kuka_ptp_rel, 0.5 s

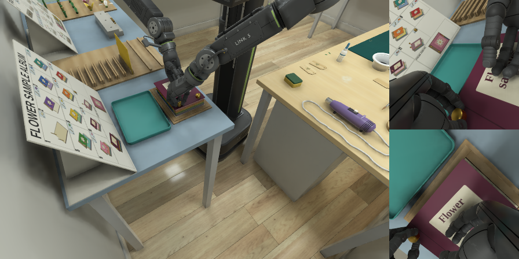R joints 83 11 -113 98 -120 29 27, 448 166 885, 22 95 -22, -5 -22 -98, 18, tips 13 24 105, 20 55 105, 5 54 105, -8 34 56, -18 33 50. L joints 106 55 -140 107 69 -16 26, 501 229 859, -1 0 -100, -77 64 1, 10, tips 12 -27 104, 20 -49 105, 6 -49 105, -8 -35 47, -18 -35 43. Torso joints 730. Base. Camera 836 663 1368, -44 -46 -77, -73 68 1

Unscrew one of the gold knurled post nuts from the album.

R: PTP_REL {A1 0.02, A2 0.03, A3 -0.05, A4 -0.07, A5 0.16, A6 -0.13, A7 -0.15}
R: GRIP(23.1)
L: PTP_REL {A1 -16.02, A2 -5.44, A3 19.96, A4 7.13, A5 -24.50, A6 -49.30, A7 67.88}
L: GRIP(0.0)
L: SET_thumb({thumb_x 1.5, thumb_y 0.5, thumb_z 0.4})
L: SET_index({index_x -0.4, index_y -1.1, index_z -0.5})
